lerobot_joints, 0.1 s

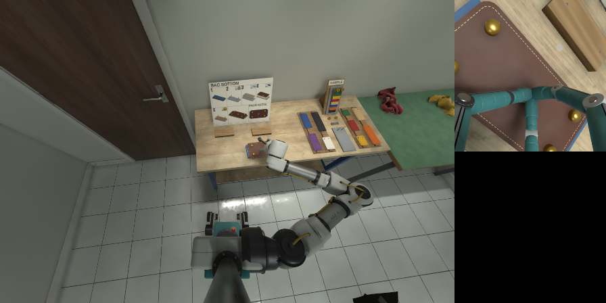R joints 81 65 -83 134 53 -83 136, 591 -256 888, 48 -5 -87, 35 -91 24, 0, tips 0 -4 199, 5 4 200, -5 5 199. Torso joints 277. Base. Camera 123 -8 1780, 44 1 -90, 1 -100 0
{"j1.pos": 80.6, "j2.pos": 64.9, "j3.pos": -82.6, "j4.pos": 134.1, "j5.pos": 52.8, "j6.pos": -82.6, "j7.pos": 136.3, "grip.pos": 0, "thumb_x.pos": 0.0, "thumb_y.pos": -3.5, "thumb_z.pos": 199.0, "index_x.pos": 4.6, "index_y.pos": 4.0, "index_z.pos": 200.3, "middle_x.pos": -4.9, "middle_y.pos": 4.6, "middle_z.pos": 199.4, "t1.pos": 276.8, "forward.pos": 0.0, "left.pos": 0.0, "turn_left.pos": 0.0}

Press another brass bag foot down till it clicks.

{"j1.pos": 82.6, "j2.pos": 62.6, "j3.pos": -81.1, "j4.pos": 135.8, "j5.pos": 57.1, "j6.pos": -86.3, "j7.pos": 137.0, "grip.pos": 0, "thumb_x.pos": 0.0, "thumb_y.pos": 2.2, "thumb_z.pos": 197.1, "index_x.pos": -4.3, "index_y.pos": -2.2, "index_z.pos": 196.3, "middle_x.pos": 2.0, "middle_y.pos": -1.6, "middle_z.pos": 196.4, "t1.pos": 276.7, "forward.pos": 0.2, "left.pos": -0.1, "turn_left.pos": 0.0}
